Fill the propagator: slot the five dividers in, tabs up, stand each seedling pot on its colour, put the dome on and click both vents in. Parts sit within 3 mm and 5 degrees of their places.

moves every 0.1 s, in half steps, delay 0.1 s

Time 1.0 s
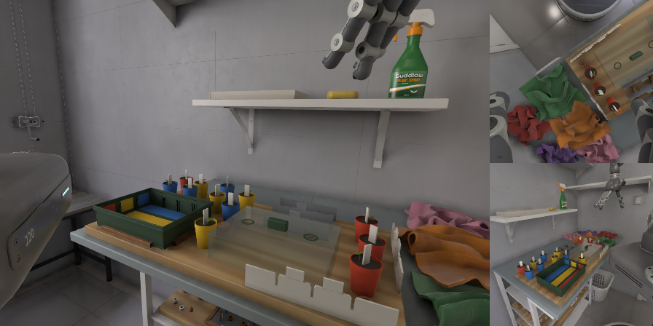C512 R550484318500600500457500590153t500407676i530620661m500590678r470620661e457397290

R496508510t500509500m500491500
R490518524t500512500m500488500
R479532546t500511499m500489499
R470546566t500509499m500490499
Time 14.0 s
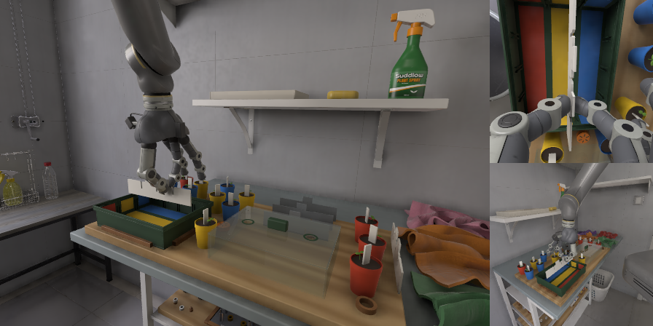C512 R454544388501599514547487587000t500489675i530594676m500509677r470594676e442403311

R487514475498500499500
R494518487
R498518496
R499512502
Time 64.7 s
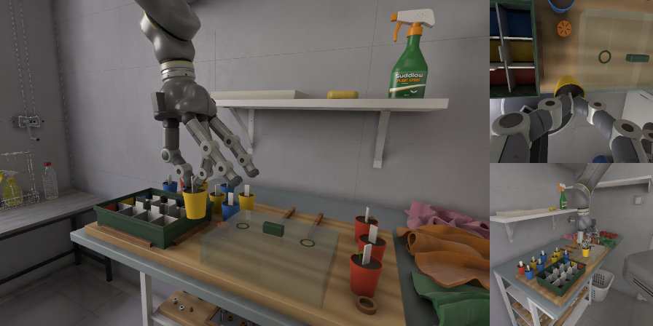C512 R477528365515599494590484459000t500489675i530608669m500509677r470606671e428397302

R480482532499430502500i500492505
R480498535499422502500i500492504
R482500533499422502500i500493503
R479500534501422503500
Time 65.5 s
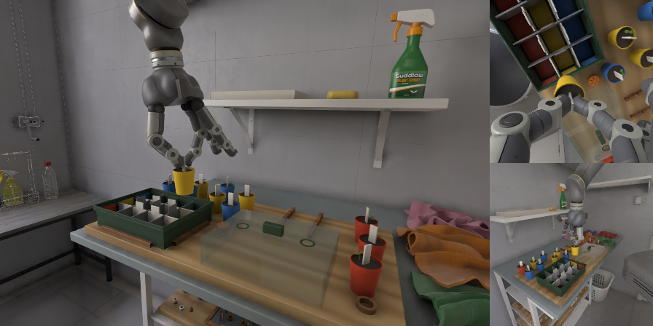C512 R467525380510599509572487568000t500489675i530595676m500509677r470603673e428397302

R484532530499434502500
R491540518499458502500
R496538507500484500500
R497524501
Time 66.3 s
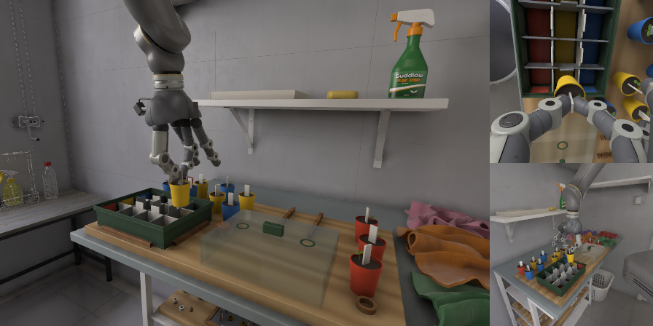C512 R465535384506599511546488588000t500489675i530595677m500509677r470603674e435400308

R500514500
R501530498
R501542498
R501542498
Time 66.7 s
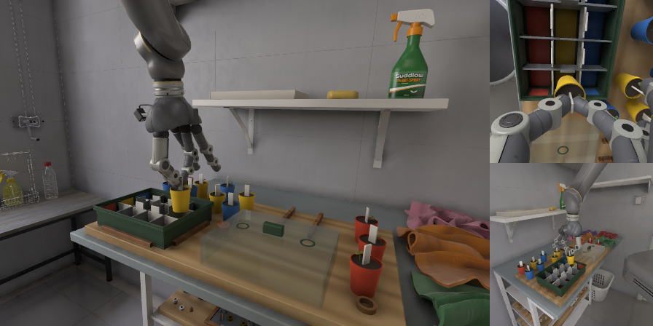C512 R465540384506599510546488588000t500489675i530595677m500509677r470603674e438402311

R500538500
R499534502
R500528500500498500500
R501520498
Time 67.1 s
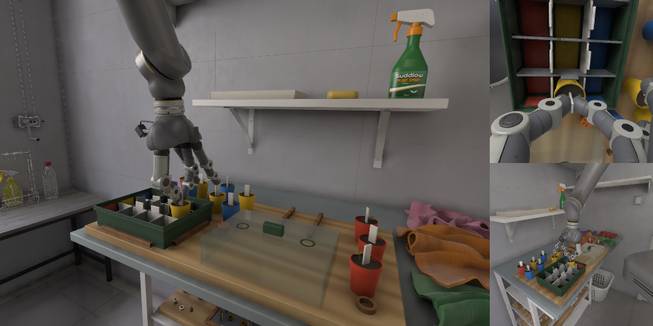C512 R465548384506599510545488588000t500489675i530595677m500509677r470603674e441404316

R499510497
R498502499
hold
hold
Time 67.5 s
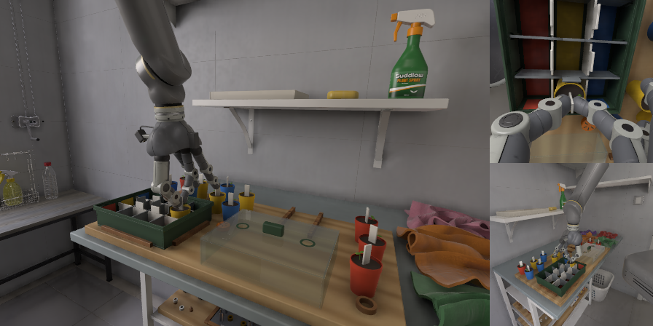C512 R465550384506599510545488589000t500489675i530595677m500509677r470603674e442405317

Rt500508497m500488495r500504498
Rt500503499m500496499r500501499
Rt500499500m500501500r500499500
Rt500498500m500502500r500499501
Rt500497499m500503499r500496502
Rt500496499m500504499
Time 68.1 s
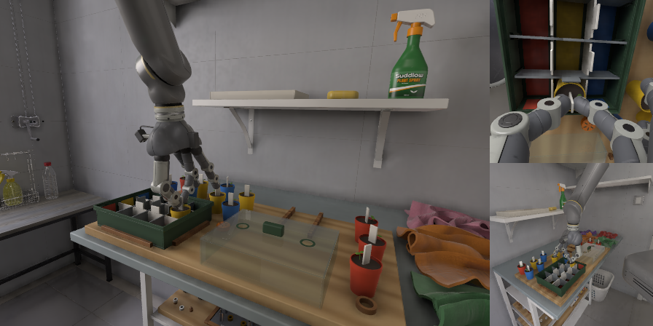C512 R465550384506599511545488589002t500487676i530595677m500512678r470603673e442405317

Rt500494500i500514492m500505500r500511493
Ri500521488r500516490
R500498500i500522486r500518487
R500482500i500514490r500512491
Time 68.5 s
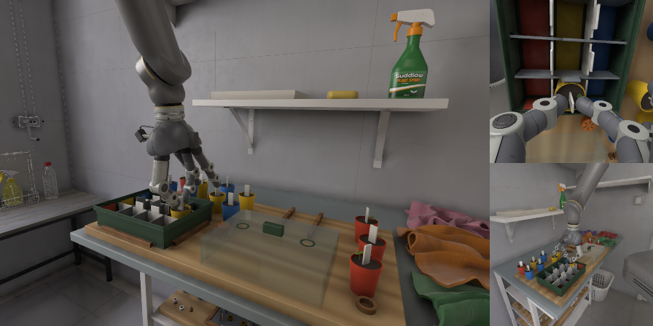C512 R465549384506599511545488589012t500482675i530611668m500516678r470613667e442405317

R504462500r500509492
R524450508i500505496r500508493
R548450521502498501500i500505496
R574470532503498499500i500505496
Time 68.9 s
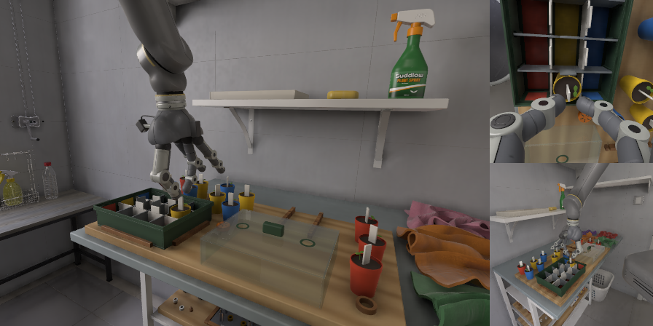C512 R468541386506599511545488589013t500481676i530619662m500517678r470623658e440403312

R592492539503498499500i500504496
R593504540503496499500i500503497
R584508536502496497500
R556514523502498497500
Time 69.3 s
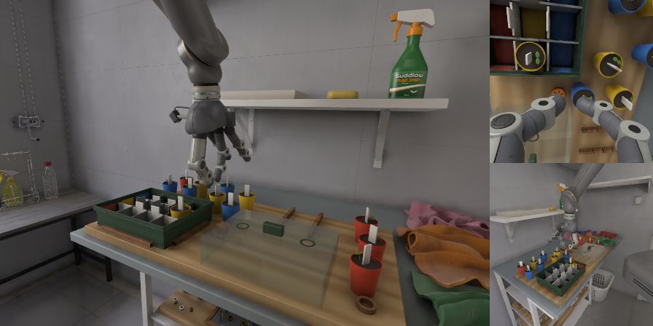C512 R488539394506599513542486589013t500481676i530624658m500517678r470625657e451409317

R528520513
R511514505
hold
hold
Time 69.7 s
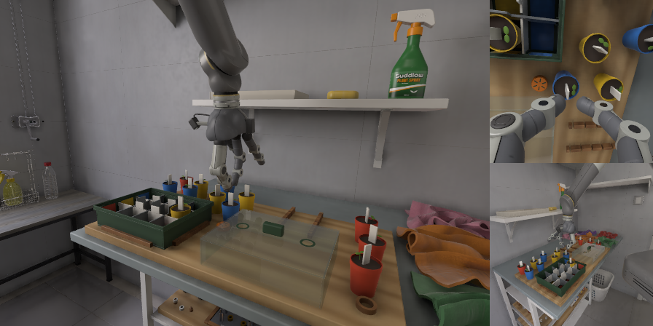C512 R494542397506599513542485590013t500481676i530624657m500517678r470625657e454411320

hold
hold
R501520498503502499500
R499538497503506499500
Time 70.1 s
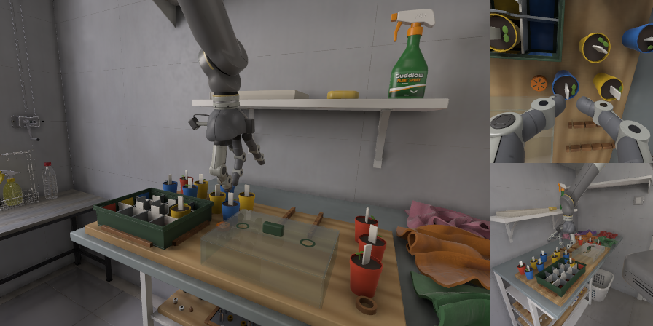C512 R493542397507599514542484589013t500481676i530624657m500517678r470625657e455411320

R498540499
R499528502
R500514500
hold
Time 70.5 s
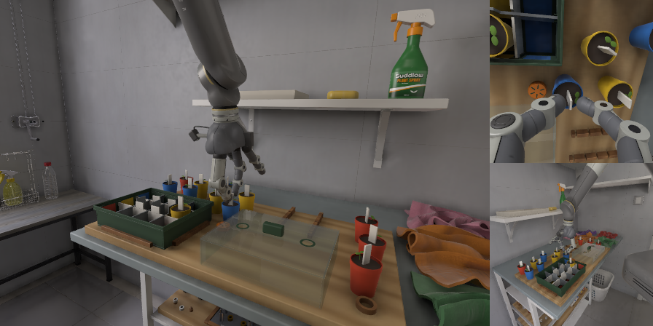C512 R493550397507599514544484588013t500481676i530624657m500517678r470625657e456414323

hold
hold
R500500500t500504500m500496500
R500502500
Rt500504500m500496500
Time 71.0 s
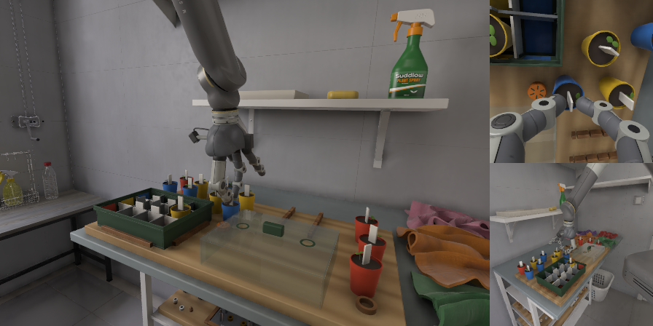C512 R493550397507599515544484588009t500483676i530624657m500514678r470625657e456414323

Rt500504500m500496500
Rt500504500m500496500
Rt500504500m500496500
R500496500t500505500m500495500
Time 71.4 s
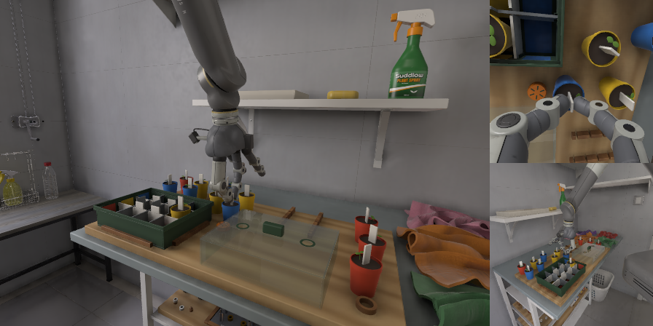C512 R493551397507599515544484588001t500487676i530624657m500511678r470625657e456414323

R500490500t500502499i500499501m500496498r500499501
R500474500t500506497i500494505m500490495r500496504
R500456500t500510495i500493506m500484492r500493506
R498436499t500510495i500492506m500484492r500491507
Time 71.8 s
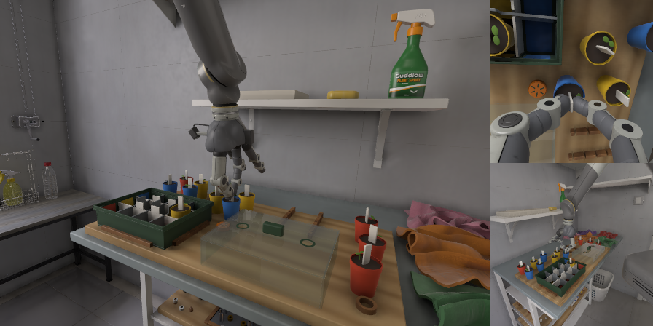C512 R493545397507599515544484588000t500488675i530620661m500509677r470621661e454412320

R491426499t500511495i500492506m500484492r500491507
R465430499497500501500i500492506r500494505
R437444498496500502500i500492505m500484493r500497502
R416474499496500502500i500492505
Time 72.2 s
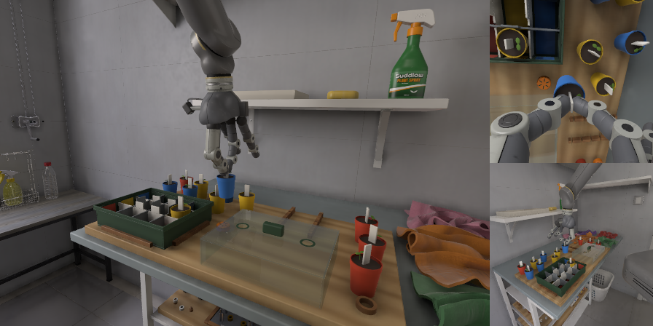C512 R486530397507599514544485588000t500488675i530611668m500509677r470609669e446405314

R409504498495500504500i500492505r500498501
R434524499496500502500i500492505r500497502
R467530500497500501500i500492505r500496502
R488520500
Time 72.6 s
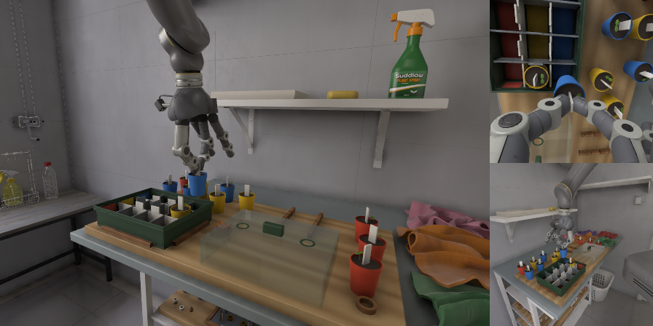C512 R471534396506599511544487589000t500488675i530601674m500509677r470606671e441404315

R498506499
Ri500499500r500496502
R498500499r500495502
R500502500
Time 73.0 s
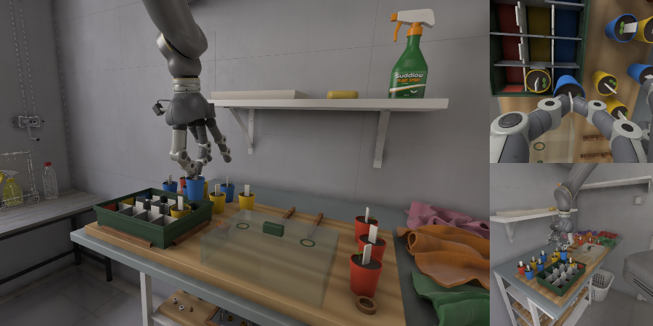C512 R471535396506599511544488589000t500488675i530598675m500509677r470601674e441404316

R500516500i500498501r500495502
R500530500500502500500i500497501r500495502
R499538502
R498540499
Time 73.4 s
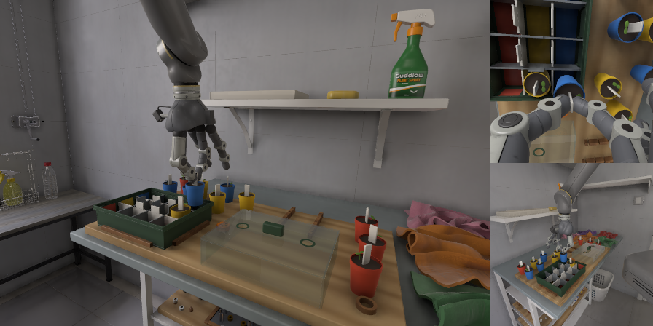C512 R471540396506599511545488588000t500488675i530595676m500509677r470595676e443406319

R499540497
R500534500
R500526500
R500518500
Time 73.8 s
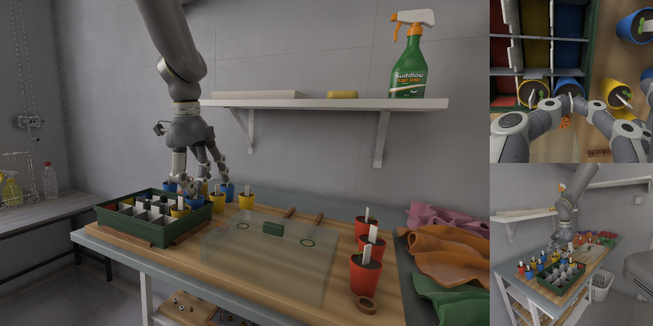C512 R471548396506599511545488588000t500488675i530595676m500509677r470595676e446409323

R500510500
hold
hold
hold
hold
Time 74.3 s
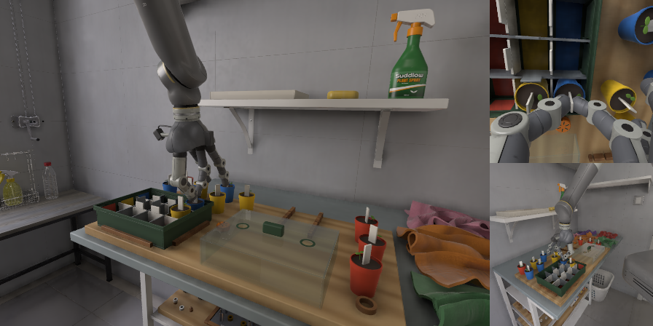C512 R471549396506599511545488588000t500488676i530595676m500510678r470595676e446409323

Rt500508497m500488495
Rt500503499m500496498
Rt500499500m500501500
Rt500498500m500502500
Rt500497500m500503500
Rt500496500m500504500
Rt500495500i500514492m500505500r500514493
Ri500520489r500517491
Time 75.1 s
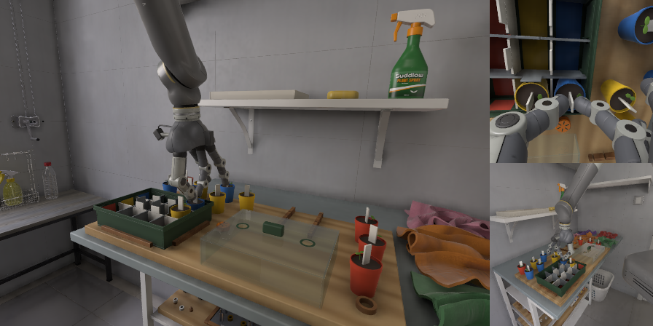C512 R471549396506599511545488588008t500484676i530597675m500515678r470598675e446409323

Rt500497500i500520488m500503500r500517490
Ri500517488r500516489
R501496498r500513490
R501478498i500507494r500510492
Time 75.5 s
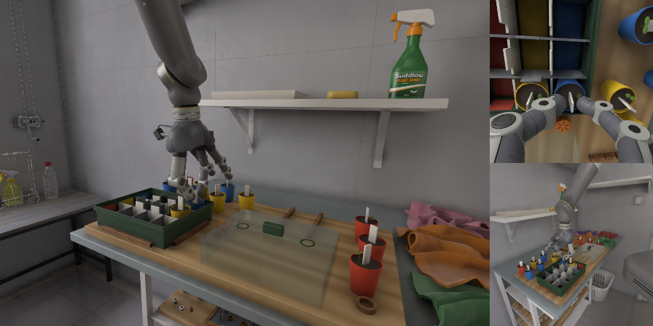C512 R471549396506599511545488588013t500481676i530621660m500517678r470619662e446409323

R505458503i500504497
R529450518502496501500
R560456536502492501500
R586476547501490498500
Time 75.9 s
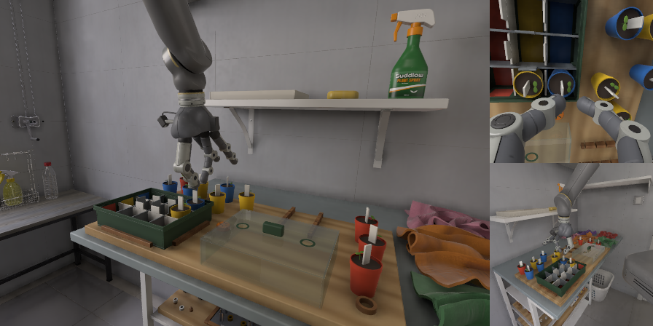C512 R478539400505599512543487590014t500481676i530625657m500517678r470624657e447408320

R597494556501488498500
R599502557503488499500
R592506553504488498500
R565514536504492498500
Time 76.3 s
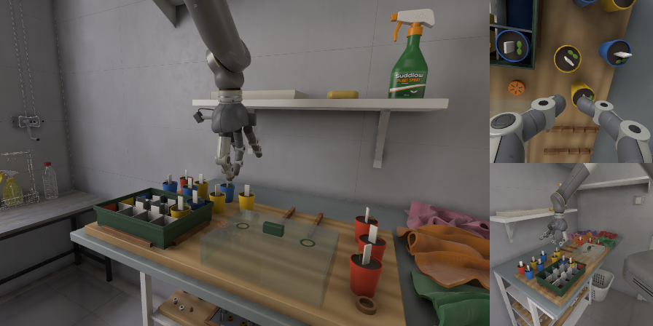C512 R499539413505599514534486593014t500481676i530625657m500517678r470624657e460418327

R534522521
R514516509501498498500
hold
hold
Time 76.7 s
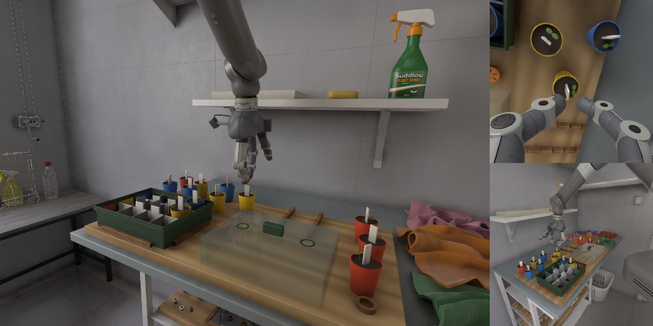C512 R503542416505599514532485594014t500481676i530625657m500517678r470624657e463422330

hold
R500518500501504498500e507506500
R500536500501508498500e510512506
R500538500e508514510
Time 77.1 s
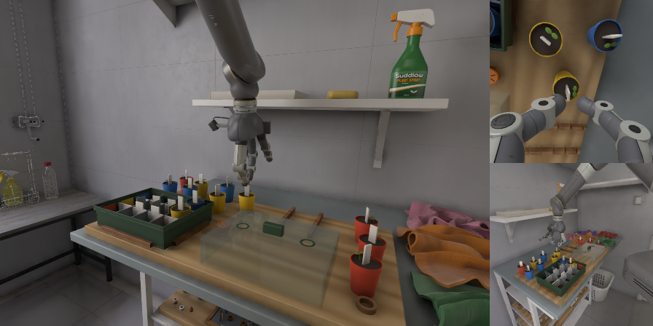C512 R503546416506599515535484592014t500481676i530625657m500517678r470624657e464424331

R500528500e506510509
R499516497e502506504
hold
hold
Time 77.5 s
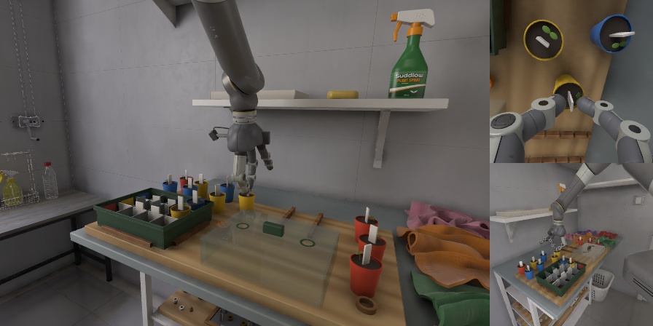C512 R503550415506599515535484592014t500481676i530625657m500517678r470624657e465425332

hold
R500500500t500504500m500496500
R500502500
Rt500505500m500495500
Rt500505500m500495500
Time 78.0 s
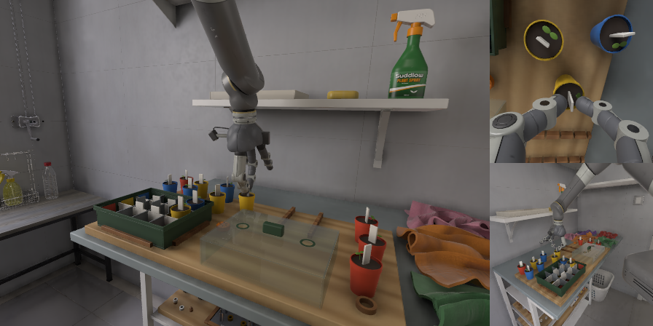C512 R503550416506599515535484592008t500484676i530625657m500514678r470624657e465425332

Rt500505500m500495500
Rt500505500m500495500
R500496500t500501500m500499500
R500490500t500504498i500498501m500493496r500498502
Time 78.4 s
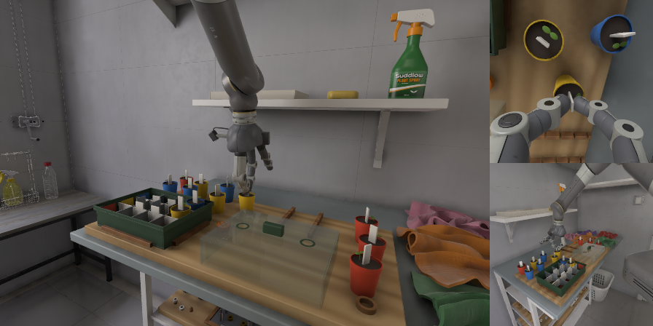C512 R503550415506599515535484592000t500488676i530625657m500511679r470624657e465425332

R500474500t500508496i500495505m500486493r500493506
R500456500t500511495i500493506m500483492
R500438500t500510495i500492506r500492506
R500426500t500510495i500492506r500492506
